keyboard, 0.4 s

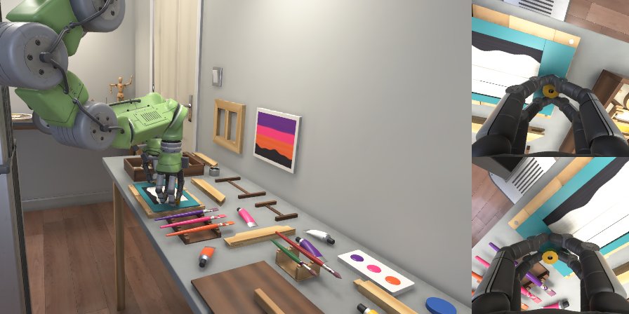R -172 382 942, 0 100 -1, 15 1 99, 0, tips 19 -9 143, 18 5 142, -18 18 146, -18 -19 146. L -259 381 1126, 0 100 0, -69 0 73, 0, tips 20 2 145, 18 -5 146, -18 -1 144, -18 5 146. Base. Camera 419, 2 25 97, 100 -7 0

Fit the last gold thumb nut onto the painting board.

R> d11 w11 e51 L> a1 w1 e49
